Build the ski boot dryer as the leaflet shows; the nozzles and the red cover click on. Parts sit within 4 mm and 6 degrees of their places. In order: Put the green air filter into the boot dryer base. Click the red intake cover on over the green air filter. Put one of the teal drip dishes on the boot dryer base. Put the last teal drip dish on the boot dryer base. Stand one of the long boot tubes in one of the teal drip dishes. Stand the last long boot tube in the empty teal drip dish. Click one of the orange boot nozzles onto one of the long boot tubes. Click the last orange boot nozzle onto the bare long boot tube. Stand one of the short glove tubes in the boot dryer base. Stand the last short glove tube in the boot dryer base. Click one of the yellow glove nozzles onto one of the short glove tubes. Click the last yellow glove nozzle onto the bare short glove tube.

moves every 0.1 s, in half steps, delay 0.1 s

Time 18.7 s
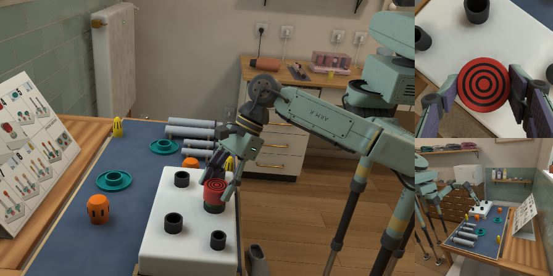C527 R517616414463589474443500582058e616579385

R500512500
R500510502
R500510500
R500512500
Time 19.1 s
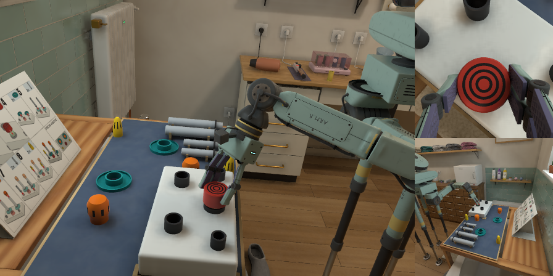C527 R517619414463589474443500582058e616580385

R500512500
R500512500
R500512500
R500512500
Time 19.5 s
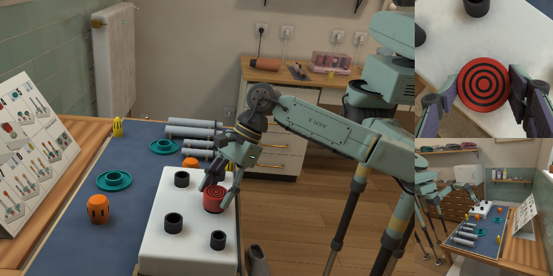C527 R517622414463589474443500582058e617581384

R500510500
R500510500
R500512500
R500516500
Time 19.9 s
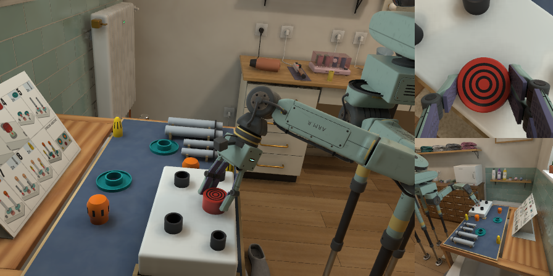C527 R517623414462589474443500582058e617582384

R498520498500500498500
R498524498
R498528498
R498502500500500500500
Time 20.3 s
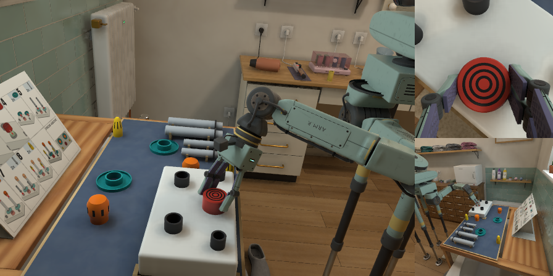C527 R517623414462588473443500582058e617582384

R500502498
R500502498500500498500
R500502498500500498500
hold
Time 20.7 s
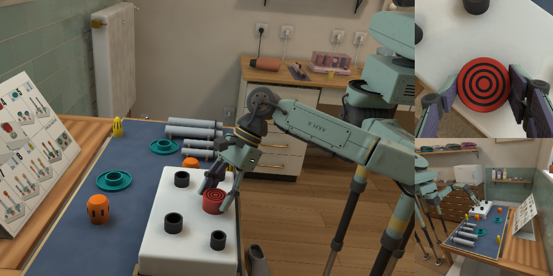C527 R517623414462589474442500582058e617582384

hold
hold
R500500498500500498500
R500496498
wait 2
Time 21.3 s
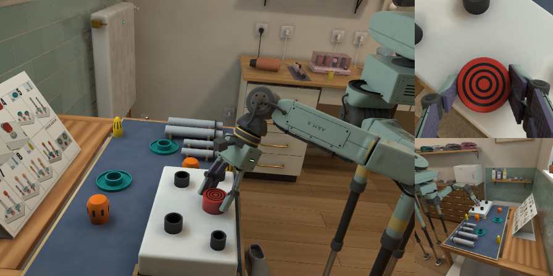C527 R517623414463589474442500582058e617582384

hold
R500494498500500500520
hold
R502494498
hold
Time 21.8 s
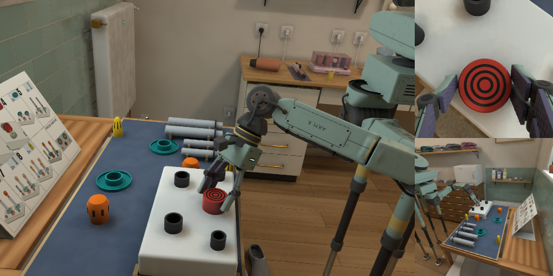C527 R517622413463589474442500582068e617582384

hold
hold
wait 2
R500472502
R498444508500502498500
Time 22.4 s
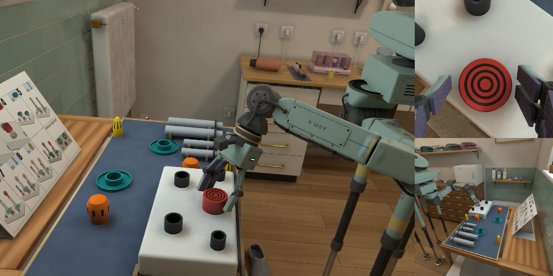C527 R517622413463589474442500582078e617581385

R487434536500510498500
R477442568502520498497
R469456590502524498500
R465472600502526496496
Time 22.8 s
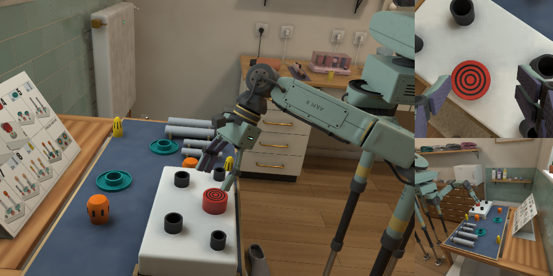C527 R514610421462590477449500586078e611575386

R461490603502526496500
R461504601502524496500
R459512605502524496500
R459516603502522498497
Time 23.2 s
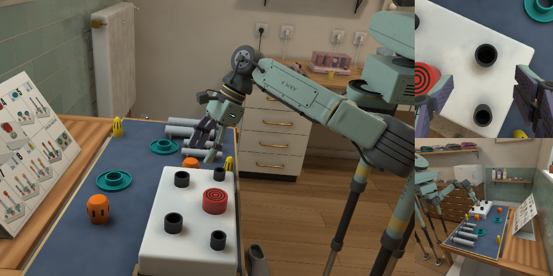C527 R506607442461591486465500594074e595571391

R459520599502522498500
R459524599500522498500
R459526599500522498500
R459528599502522498497e423514551
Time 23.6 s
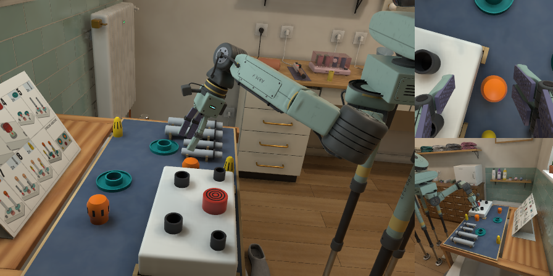C527 R496612467462592493483501599071e573570403

R459530599502522496500e423520555
R457530601502522496500
R459532599500524498500
R459536599500526498500
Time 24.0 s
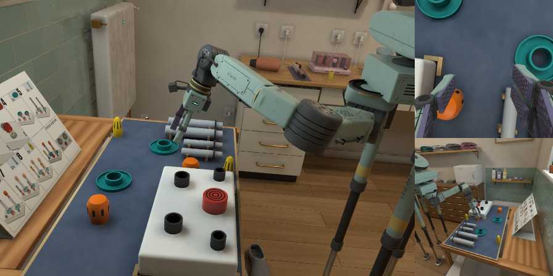C527 R487618488464593499499500600068e557573416

R459542593500528498500
R463548585502526498500
R473550562502520498500
R483548540500512500500
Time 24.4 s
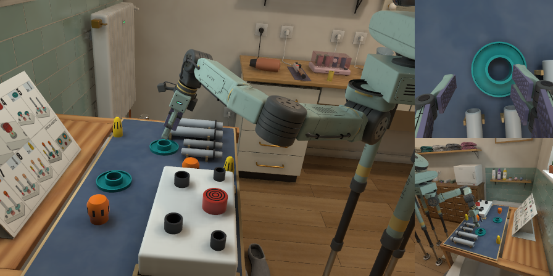C527 R480626506467594505516500599068e548577426

R492530518500506502500
hold
hold
hold
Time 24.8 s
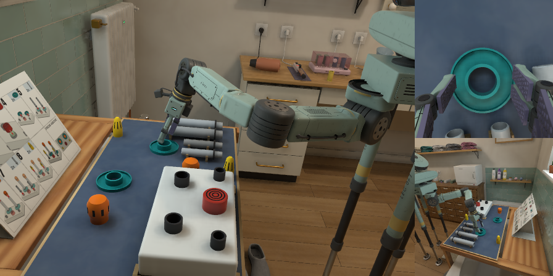C527 R478633511467594507522500598068e545581430

R498518498500500500495
R496532496502500500491
R498536496
R500528498500500500481
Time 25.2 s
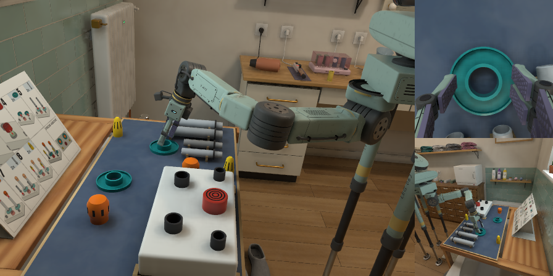C527 R477637510467594508522500598060e545584429

R500516500
R500508502
hold
hold
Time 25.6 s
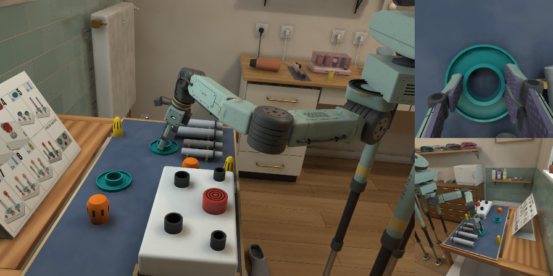C527 R477640511467594508522500598049e545584429

R500476498500500498493
R500448490500498498504
R505426464500494500500
R511424440500490500500
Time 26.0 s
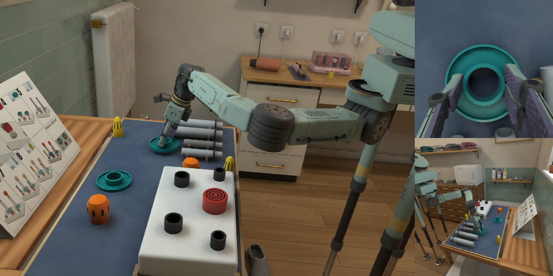C527 R477634510468594507522500598049e546582429

R515426420500488500500
R517434414500484500500
R517446408500480500500
R519454406500478498500e547484453
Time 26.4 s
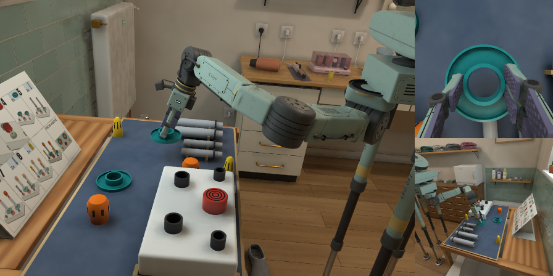C527 R480619494466594505513499599049e554574419

R521460400498474498500
R523464398498472500500
R525470398500470500500
R525478396500468498500
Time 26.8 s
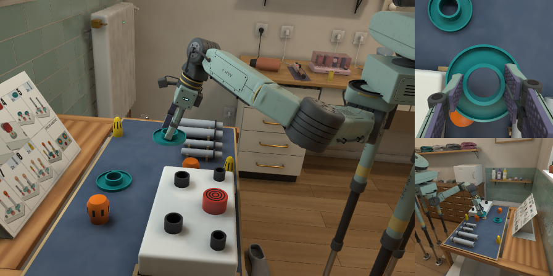C527 R485610474466594498495500600049e565570409

R525484396500470498500
R527492394498470500500
R531506396498474500500
R529520408500478500500
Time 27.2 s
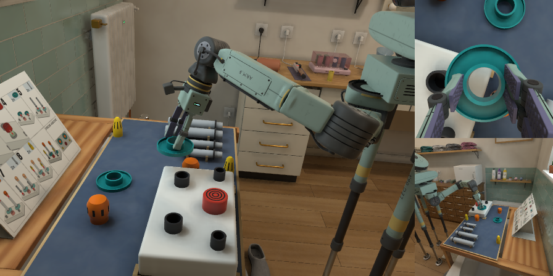C527 R491607449468594490470500595049e581569398

R521534432500484500500
R513540458498490498500
R506528482498496498500e508520490
R502510496e500512496
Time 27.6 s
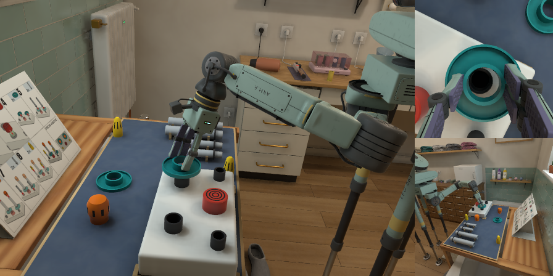C527 R495613436469594487461500592049e587572394

hold
hold
hold
R500504500
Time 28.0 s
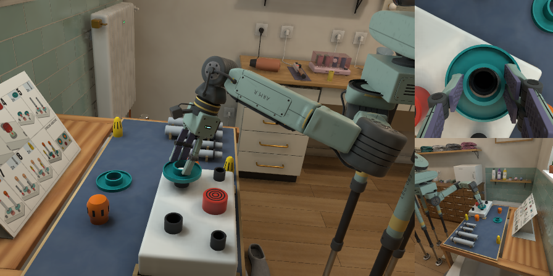C527 R496614436470594487460500592049e587573393

R500508500500500502500
R500510500
R500510500
R500512500
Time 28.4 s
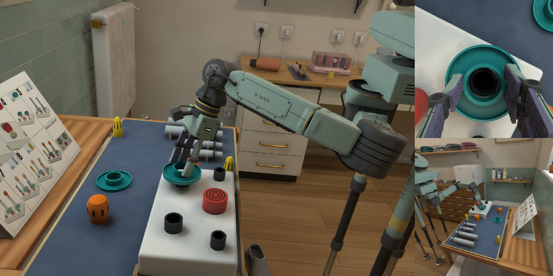C527 R496616436469594487461500592049e588574393

R500512500
R500512500
R500512500
R500512500
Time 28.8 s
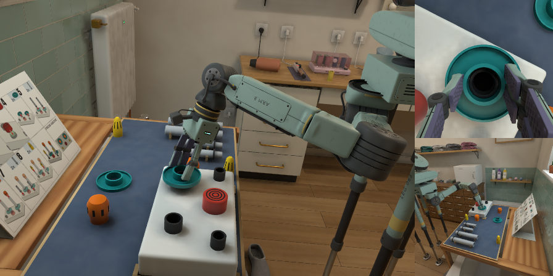C527 R495619436469594487460500592049e588576393

R500510500
R500510500
R500512500
R500512500
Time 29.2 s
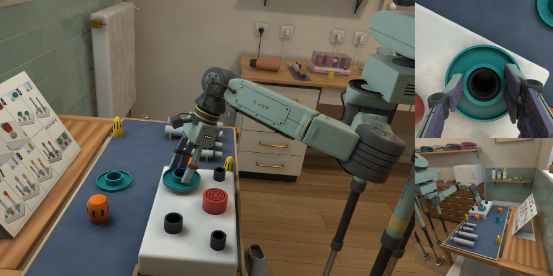C527 R495621436469594487460500592049e588577392

R500512500
R500510500
R500508500
hold
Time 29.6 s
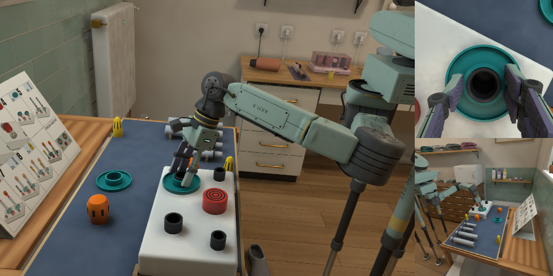C527 R495623436469594487460500592049e588578392

hold
R500500500502500500510
hold
R500498500500500500500
hold
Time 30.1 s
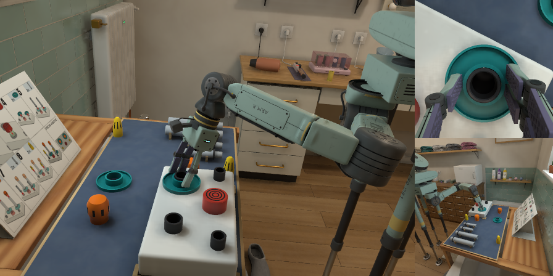C527 R496623436469594487460499592059e588578392

hold
hold
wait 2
R500474500
R494448502
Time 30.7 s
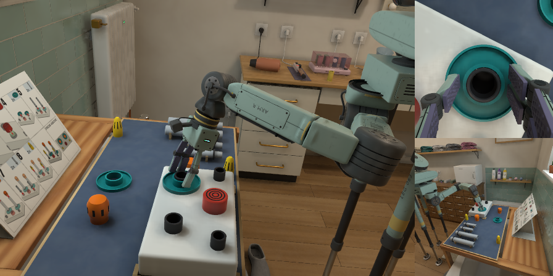C527 R496623436469594487460499592059e588577392

R466436512500506500500
R434446525500512500503
R412468535498516500500
R403494541498516502505
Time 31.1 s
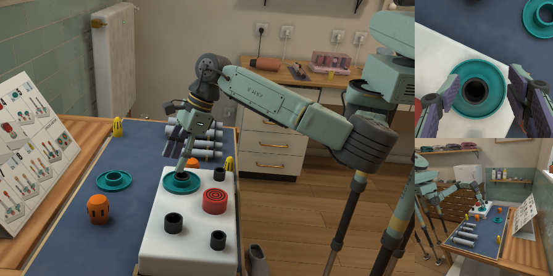C527 R486610439468594489466499594061e577571399

R403516541500516504500
R403528541500518504500
R407540539498516504500
R411548539498514504500
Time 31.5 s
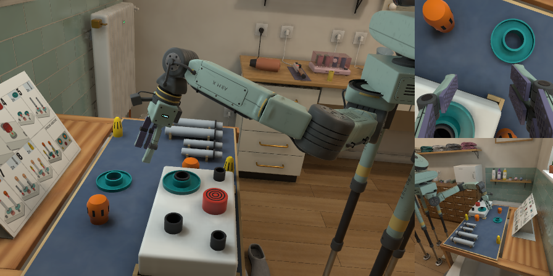C527 R468613447466594492476499597064e565573407

R418558535500514504500
R424568533500512502503
R446568521
R470558514500504502500
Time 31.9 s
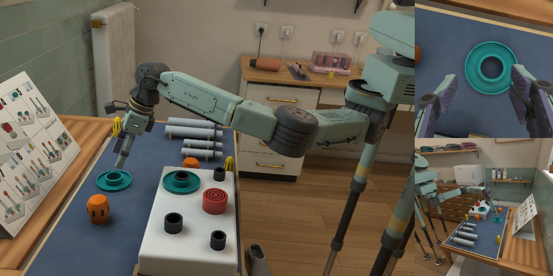C527 R449626455465594495486500599066e551582421

R488534504
hold
R500502500
hold
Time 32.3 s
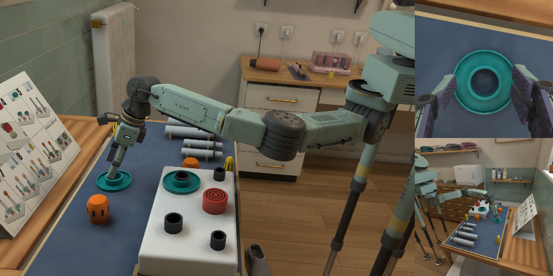C527 R446632456465593496488500599067e550584422

hold
hold
R500518502498500500496
R500534502498500500492
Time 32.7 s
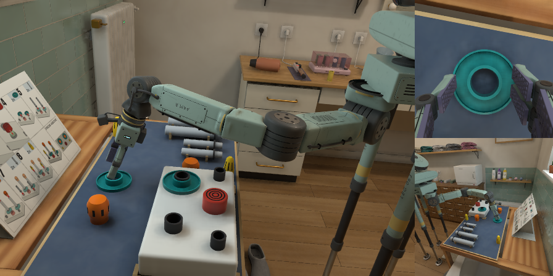C527 R446633456464593495488500599067e550585421

R500538502
R500530498500500500483
R500516498
R500506500
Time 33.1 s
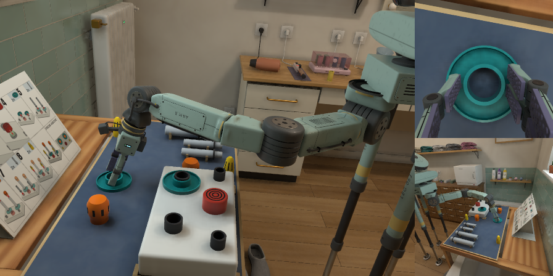C527 R446640456464593495488500599050e550588421

R500502500
hold
R500502500500500500493
R500502500500500500504
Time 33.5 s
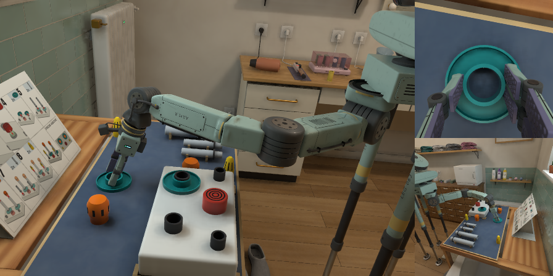C527 R446640456464593495488500599049e550588421

R500498500
R502474498
R506446492500498500500
R518424472500494500500
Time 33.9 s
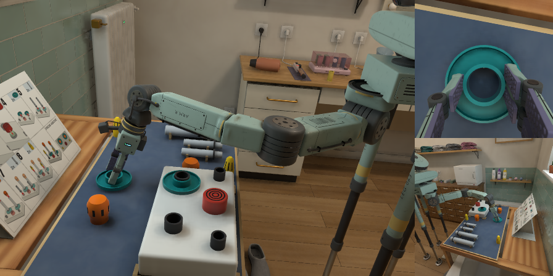C527 R447634456464593495487500599049e551585421

R533422450500490500500
R545424435500488500500
R551432427500486500500e545476455
R553444423500484498500e551480455
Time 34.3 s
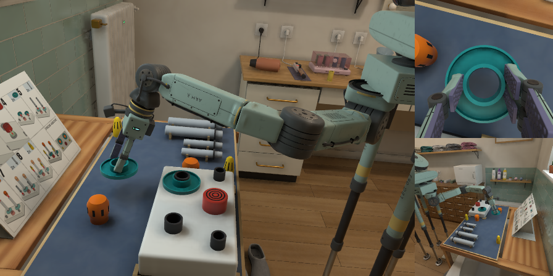C527 R454620445464593492480501598049e556578415

R555454419500482498500
R559460417500480498500
R563466415500478500500
R565472413500478500500
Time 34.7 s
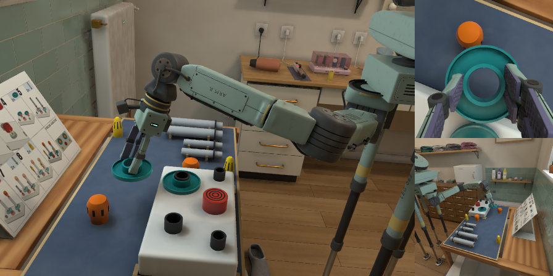C527 R468609425466593487465500594049e572573402

R565478415500478498500
R565484413500480498500
R567494411500480498500
R567508413500482500500
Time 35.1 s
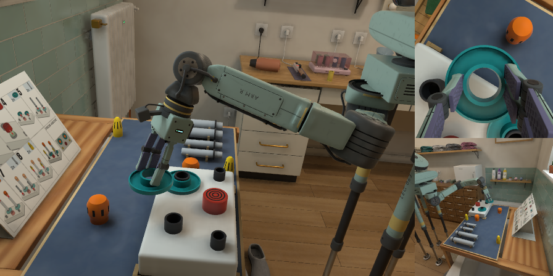C527 R480606409468593482453500588049e582571396

R563524421500484500500
R547538443500490500500
R528542466500494498500
R512528484
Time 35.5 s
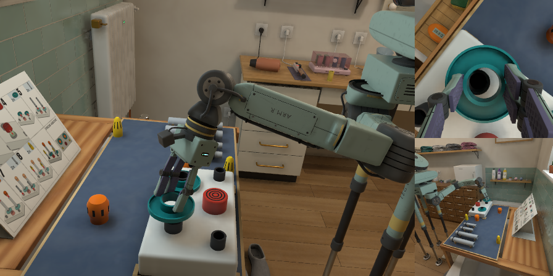C527 R492612395470593480444500583049e597574390

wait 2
R500500502
hold
R500504500
R500508500
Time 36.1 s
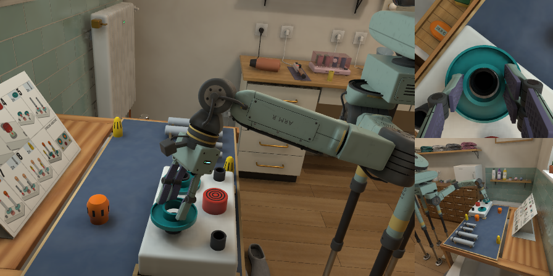C527 R493614394471593479444501583049e598575389

R500510500
R500512500
R500512500
R500512500
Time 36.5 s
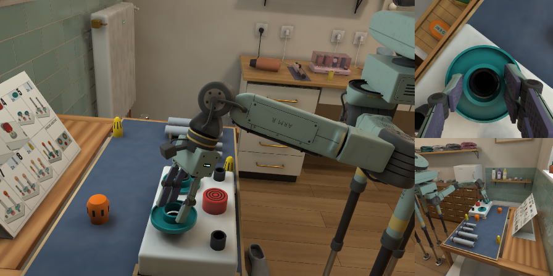C527 R493617394471593479444501583049e598577389

R500510500
R500510500
R500512500
R500512500
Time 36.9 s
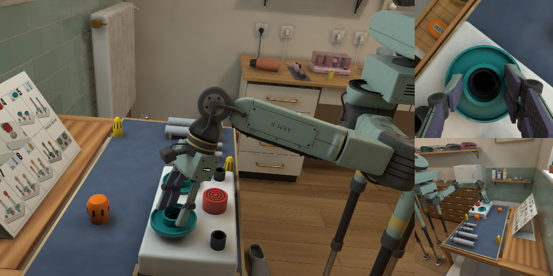C527 R493619394470593479444501583049e598578388

R500512500
R500512500
R500512500
R500510500
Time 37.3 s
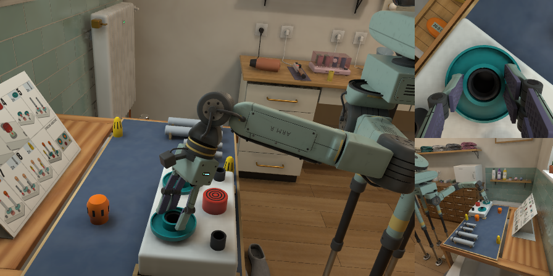C527 R493622394471593479444501583049e598579388

R500510500
R500508500
hold
hold
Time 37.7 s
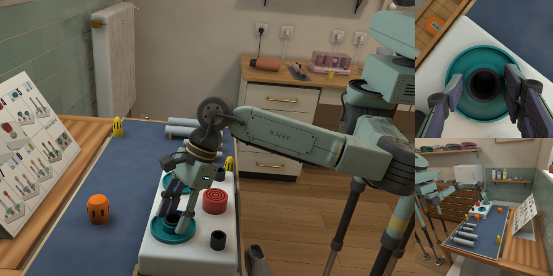C527 R493623394470593479444500583049e599580388

R500500500500500500510
hold
hold
R500498500
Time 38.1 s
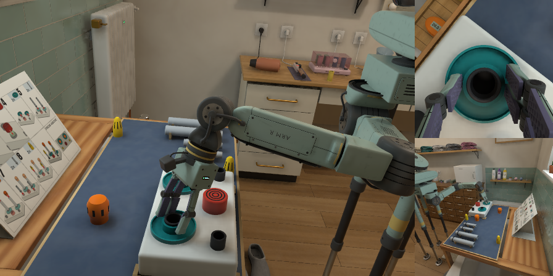C527 R493623394470593479444500583059e599580388

hold
hold
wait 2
R500472502
R500446510502502500500
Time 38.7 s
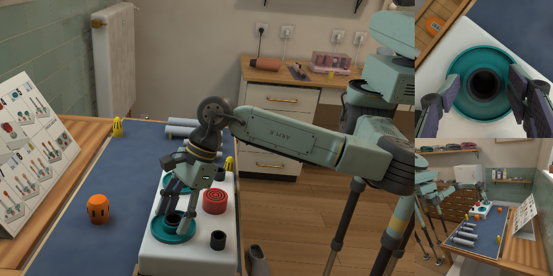C527 R493623394470593479444500583059e599580388

R501436544504508494500
R501444578508514488500
R499454602508518484500
R500464610508520484500
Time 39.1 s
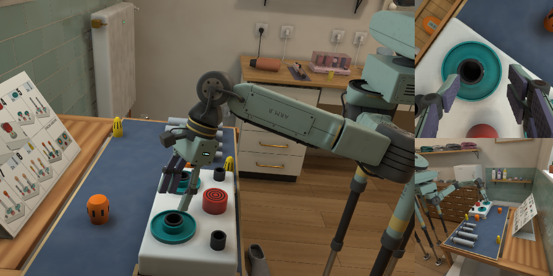C527 R493611402473595484448500586059e595573390

R502474612508518484500
R502482612508516482500e446490529
R502488616508516482500
R500492616508516484500
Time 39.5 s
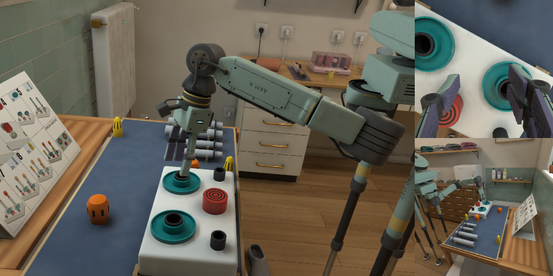C527 R494605429484599493461500592059e581568398

R502496614506516484500
R502498610506514484500
R502502612506514484500
R500502614504514484500
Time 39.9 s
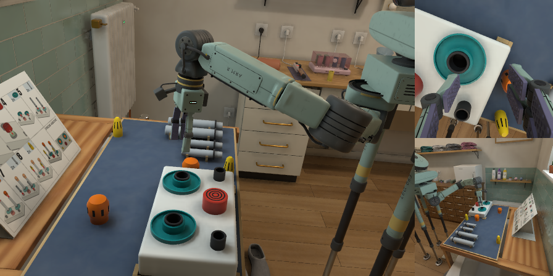C527 R494604453496600499472500596059e568566408

R502504616504514484500
R502504614504514484500
R502506612504514484500
R502508612504512486500
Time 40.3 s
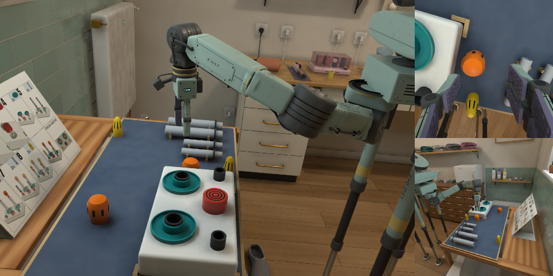C527 R495605478508600501482500598059e555566422

R502512612502512486500
R502512612502512488500
R500516612502512490500
R500518612502510490500e465496590
